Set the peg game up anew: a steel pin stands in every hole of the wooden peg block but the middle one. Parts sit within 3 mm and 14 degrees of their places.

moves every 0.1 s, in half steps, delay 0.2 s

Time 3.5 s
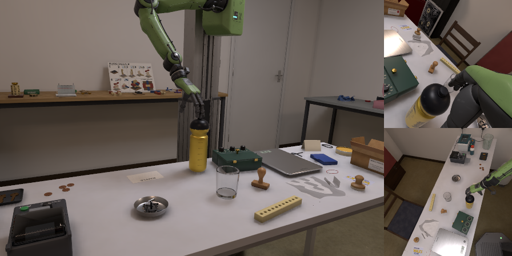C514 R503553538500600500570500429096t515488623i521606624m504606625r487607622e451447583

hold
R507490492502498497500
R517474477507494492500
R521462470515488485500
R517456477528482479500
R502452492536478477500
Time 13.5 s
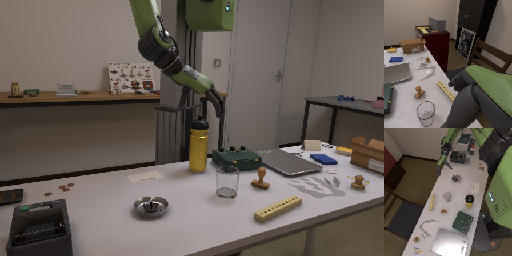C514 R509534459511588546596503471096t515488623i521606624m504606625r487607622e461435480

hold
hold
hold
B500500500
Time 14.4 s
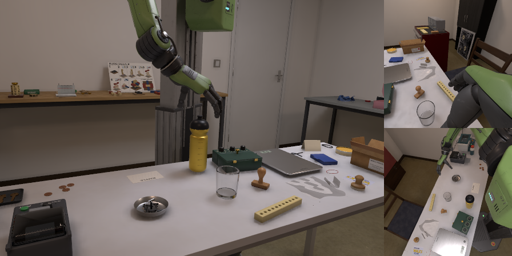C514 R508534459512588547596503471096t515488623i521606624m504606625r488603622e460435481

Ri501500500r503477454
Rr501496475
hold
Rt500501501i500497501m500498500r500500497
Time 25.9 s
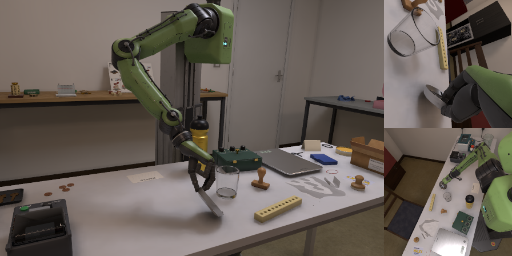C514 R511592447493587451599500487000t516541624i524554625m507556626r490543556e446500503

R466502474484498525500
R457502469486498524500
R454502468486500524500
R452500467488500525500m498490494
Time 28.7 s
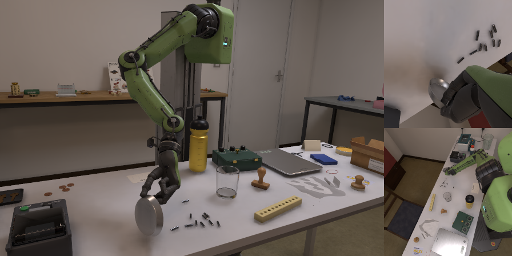C514 R475586420447524418555583489000t516539624i523553625m506554625r490543556e451508503

R517482457498502453500
R519486462503502449500t501511496
R517490470509500448500
R511496483513500448500t501513496i499494498
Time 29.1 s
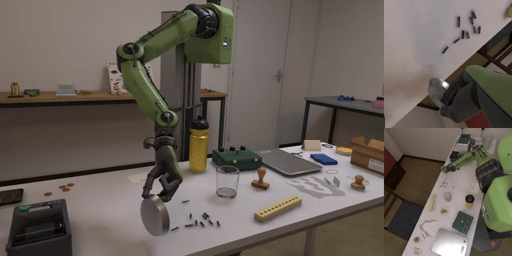C514 R479583413454534418574566486000t516539624i523553625m506554625r490543556e451502499

R506502497519502449500t502514495m500494497
R500506512525504450500t502515495i499493497m500493497
R496506520527504451500
R492508530531506453500
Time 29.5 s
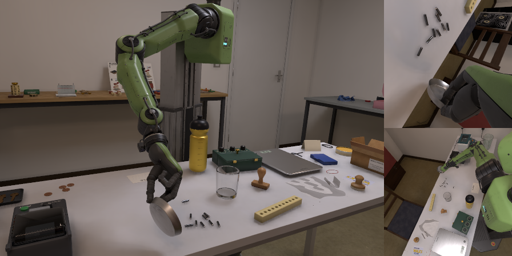C514 R482583409471557423593534490000t515540624i523553625m506555625r490543556e450497496

R489510540534506455500
R483510548537508459500
R479512555538510461500
R476514564539512462500
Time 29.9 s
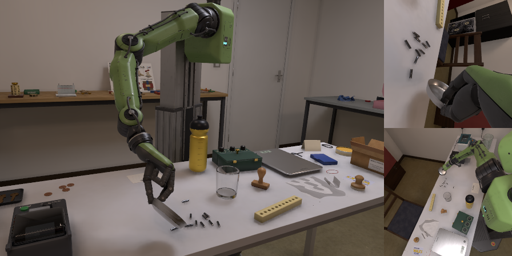C514 R481586416492579440599502490000t516540624i524553625m507555626r490543556e449496497

R471516573540514465500
R467518580542514466500
R465522588541516468500
R463522591540516470500
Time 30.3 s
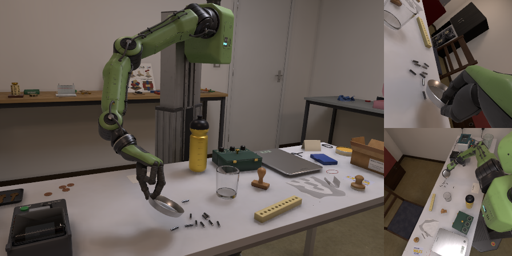C514 R476590430512593465595479478000t516540624i524553625m507555626r490543556e447499500

R465524588536518472500
R470534566520518484500
R478546540504516497500
R485546523495512504500
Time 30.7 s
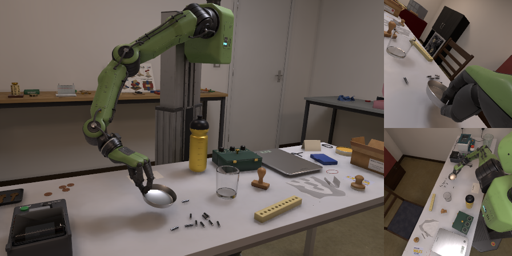C514 R469595450531594490585467459000t516540624i524553625m506555626r490543556e445505508

R488540514493510505500t501509497i499495498m499494497
R492532507493508505500
R494526506495506504500
R497518505495504504500m500495498
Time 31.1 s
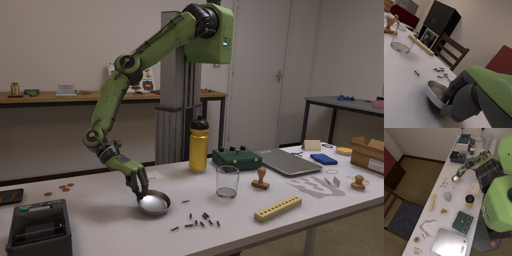C514 R465604456531594487580467451000t516540624i524553625m506555626r490543556e446513514

R497514501498504503500
hold
R500502500
Rt501511496
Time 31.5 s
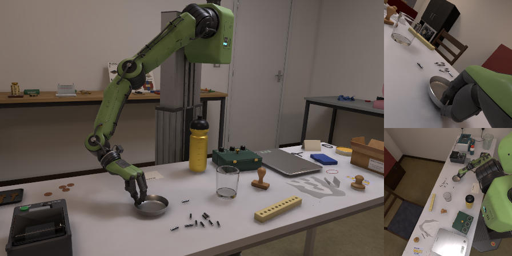C514 R464609457527595483579468449000t516539624i524553625m506555625r490543556e448516516

Ri498495498m499494497
Rt501509497i499496499m499495498
Rt500503499i500499499m500498499
Rt500499500i501501500m501501500
Rt500498500i500502500m500502500
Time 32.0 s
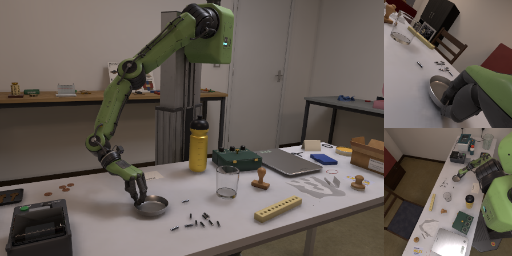C514 R464609457527595483579468448000t516539624i524553625m506555625r490543556e448516516

Rt500497500i500503500m500504500
Rt500496500i500504500m500504500
R500500500498500499500t500492500i500507500m500506500r500498504
Rt500491500i500506501r500497506
Rt499491501r500497507
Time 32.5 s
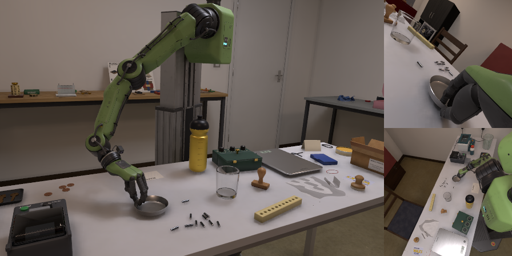C514 R464609457527595483579468448006t516537624i524556625m506559625r490543556e448516516

Rt499492501r500499506
R499500502t499492501i499501500r500500504
R499492502503498499500t499492501
R499480502504494497500i500501500r500500501
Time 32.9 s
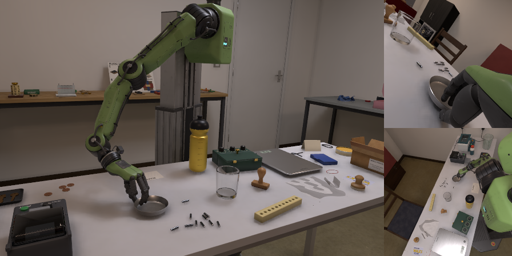C514 R464609457528594482579467448015t516533623i524562626m506563625r490540563e448516516

R498464499507490495500t500498501
R499452497508488493500t500503500
R499448497509486491500t500505500
R501450498509488491500
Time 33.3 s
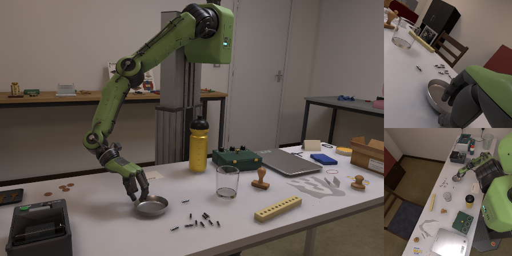C514 R464605457530594486581467451023t515525625i524563626m506563625r490540566e446513515

R500468500506492494500
hold
hold
hold
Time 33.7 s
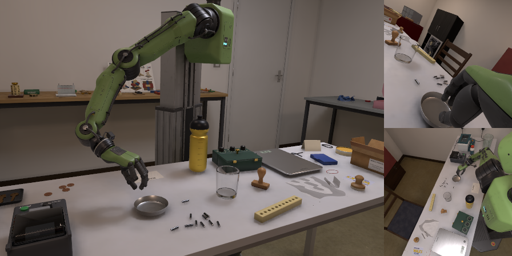C514 R464595457536593495583466456018t515530624i524563626m506563625r490540566e444507511

Rt500499500i500502500
Rt500490502i499513503m499493494
Rt500475502i497527502m499481476
Rt500465499i493534498m500481460
Rt500468497i494528496m501490460
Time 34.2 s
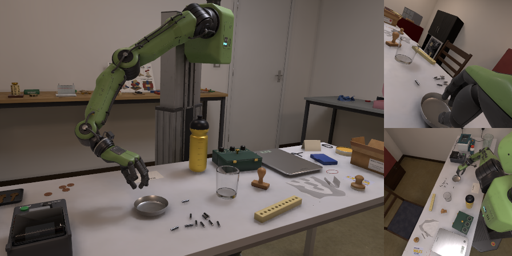C514 R464595457536593495583465456026t515524626i524572628m506558621r490540566e444507511

Ri494516496m501499478
Rm500500492
Rm500501496
hold
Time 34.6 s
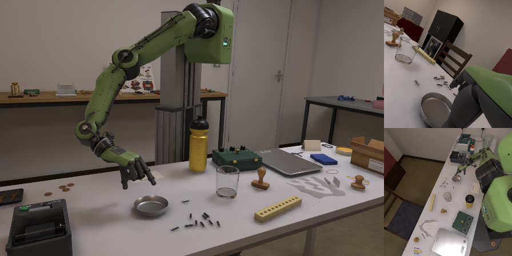C514 R464595457536593495583465456070t515489623i516605624m506543578r490540566e444507511

hold
Rm500500499
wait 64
R499482490504498500500t500507502i500494502
R497460477508496502500t500515501i500485501
R498438467514492503500t500515500i500485500
R498424462519490504500t500510497i500489495
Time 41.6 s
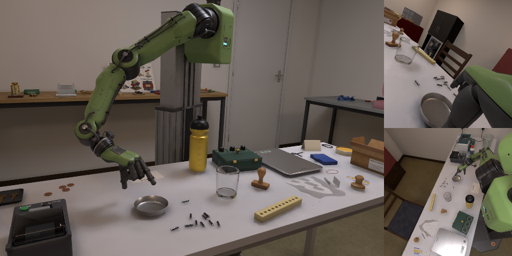C514 R464594456536593496583466456070t515489623i515604624m506544574r490540566e444506510

R500416459519490506500t500508492i500489484
R500414459521490507500t501511485i501489484
R501410462521488507500t501510486i501490489
R503410463519490506500t501511490i501490496
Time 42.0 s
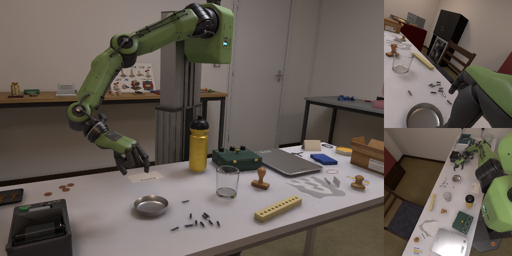C514 R463579449533594510587474458043t515506621i515584619m506544574r490540566e444494501

R506410464519490506500t501511496i501491499
R506410469519492506500t502514498i502488499
R506410473517492507500t501509499i501495500
R507416479515492506500i501495500
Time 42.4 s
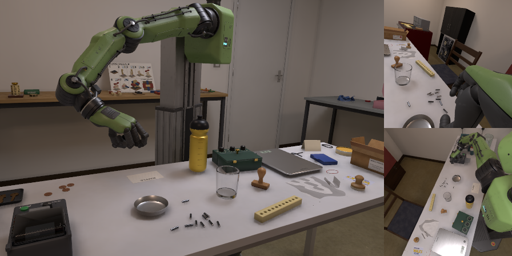C514 R463560441526593526591485462022t516521607i517570608m506544574r490540566e449482491

R509430484512494507500t500504500i500496500
R507448488510496506500t500496500i500498499
R505470496t500499499i501494498m500500498r500500499
Rt500502500i500499500m500500501r500500501
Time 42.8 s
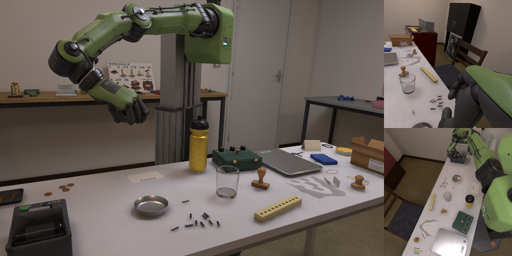C514 R464542436520590538594494466008t517531606i518563608m506544574r490540566e456475484

Rm500500501r500500501
Rm500500501
Rt500502499i500497499m500500499r500500499 B500500501
Rt500500499i500499500m500500499r500500499 B497500510
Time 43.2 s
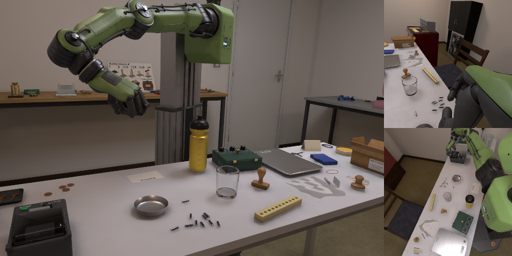C514 R464538436518590541594496466006t517531606i518560607m506543574r490540566e457473483

Rt501503498i501496498m500500498r500500498 B491500526
R502498501t500500501i500501501m500500501r500500501 B485499545
R502498501r500500501 B482499557
R503498502500498500500 B480499562
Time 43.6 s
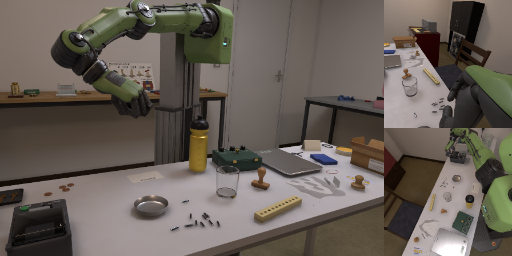C514 R468538435517589541595496469003t518533605i518559607m506543573r490540565e460473482

B480499561
B483499554
B487499541
B493500522
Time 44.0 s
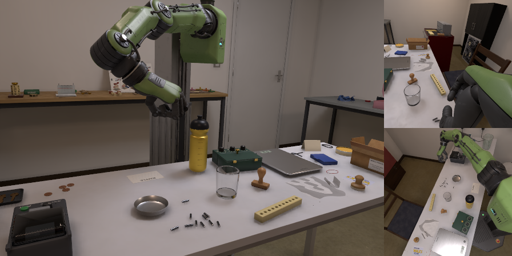C514 R491538434509590544599496487004t518533607i518560608m506543574r490540566e474473478

R498500499
R497502498500502500500
hold
hold
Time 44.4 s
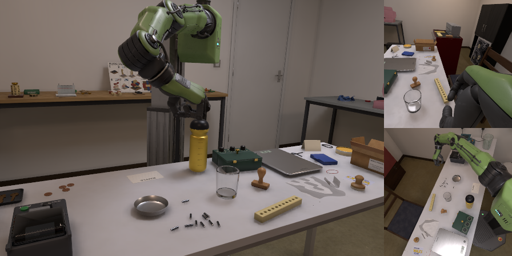C514 R501538434506590544600496496004t518533607i518560608m506543574r490540566e481473477

hold
hold
R511488501500492500500
R520478502500484500500
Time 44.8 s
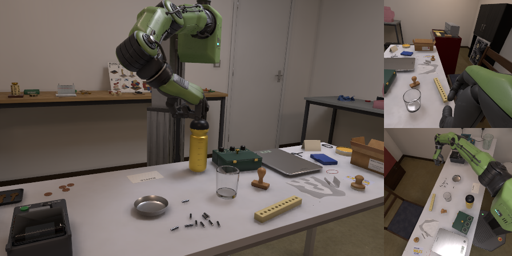C514 R501538434506590544600496494004t518533607i518560608m506543574r490540566e480473477

R523476504499482502500e520484493
R519478504499486502500
R510486503498492499500
R503496502
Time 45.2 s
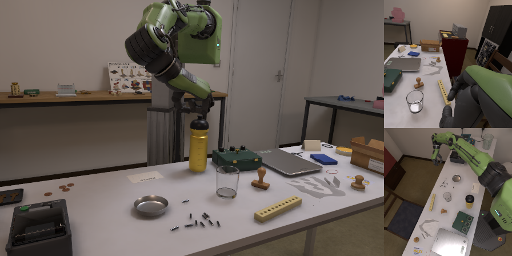C514 R504534434501590544600496504004t518533607i518560608m506543574r490540566e483472476

R500500500500500500500
R500500500
hold
R501502503
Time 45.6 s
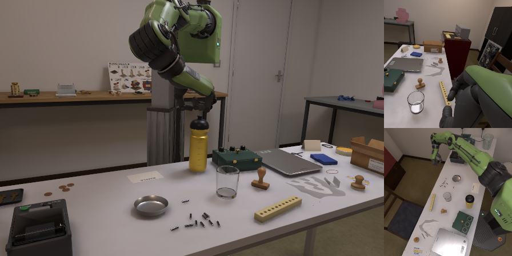C514 R505533434501590543600496507004t518533607i518560608m506543574r490540566e485470476

R499510502e500512500
R500520500e500522500
R500528500e500532500
R501536498e500536500
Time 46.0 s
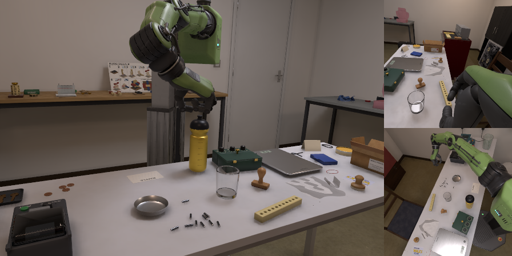C514 R505535435500590544600496507004t518533607i518560608m506543574r490540566e485471476

R500542500e500542500
R500548500e497544501
R500554500e497546501
R500552500e497546501
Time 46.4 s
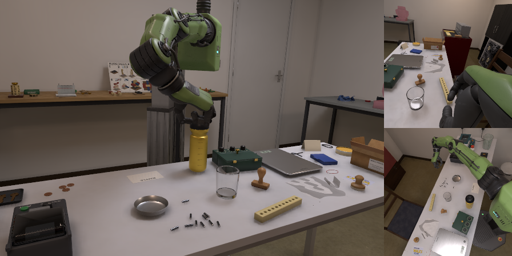C514 R505543435500590543600496507004t518533607i518560608m506543574r490540566e485479476

R500548500e500544500
R500544500e500544500
R500546500e500544500
R501546498e500544500
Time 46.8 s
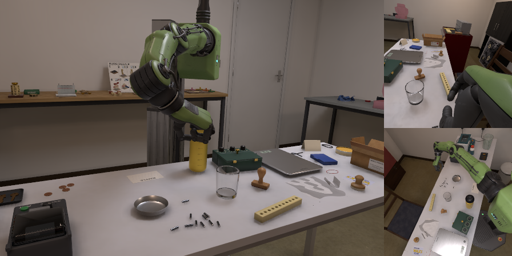C514 R505554435500590543600496507004t518533607i518560608m506543574r490540566e484489476

R501546498e500544500
R501544498e500544500
R500544500e500544500
R500544500e500544500
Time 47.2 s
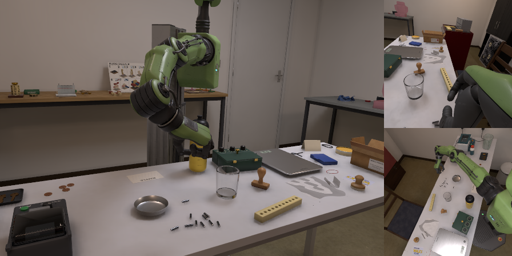C514 R505563435500590543600496507004t518533607i518560608m506543574r490540566e484499476

R498546499e500544500
R499546497e500544500
R501546498e500544500
R500544500e500544500
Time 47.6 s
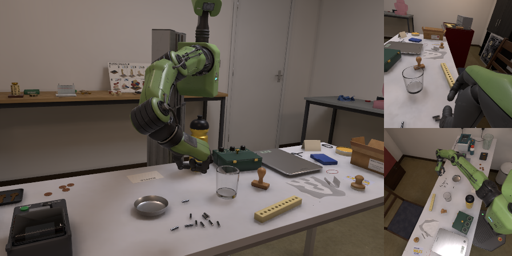C514 R505574435500590543600496507004t518533607i518560608m506543574r490540566e484509476

R500544500e500544500
R500546500e500544500
R500546500e500544500
R500544500e500544500
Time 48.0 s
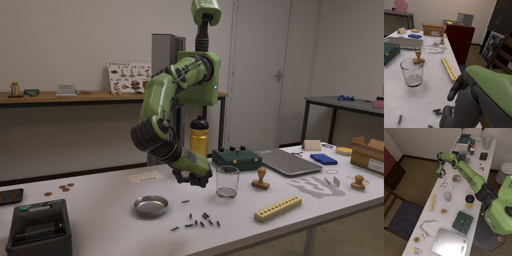C514 R505584435500590543600496507004t518533607i518560608m506543574r490540566e484519476

R501544498e500544500
R501544498e500544500
R500546500e500544500
R500546500e500544500
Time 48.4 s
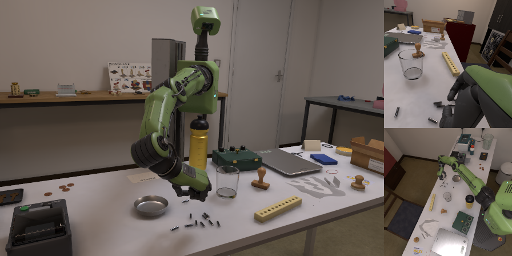C514 R505594435500590543600496507004t518533607i518560608m506543574r490540566e484529476

R500544500e500544500
R500538500e500544500
R500530500e503538499
R500522500e503528499
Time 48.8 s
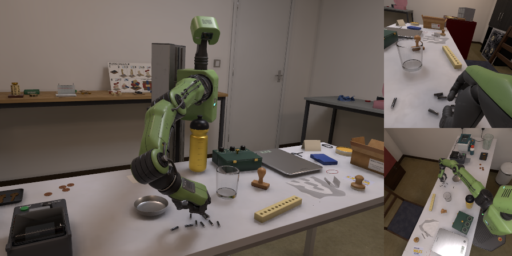C514 R505604435500590543600496507004t518533607i518560608m506543574r490540566e484539476

R500514500e500516500
hold
hold
hold
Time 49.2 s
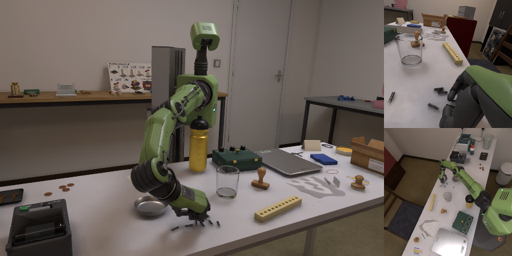C514 R505608434500590544600496507004t518533607i518560608m506543574r490540566e485545476

hold
R500506512505500498500
R499510522511500497500
R500516525512502495500
R499520522510504494500
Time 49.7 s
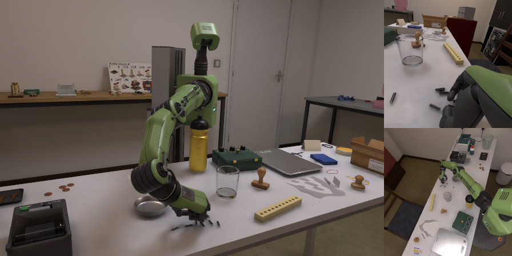C514 R505609436501589546600495507004t518533607i518560608m506543574r490540566e484545476

R499522518506504497500
R500520509504504497500
R500514504
R499510502498502499500
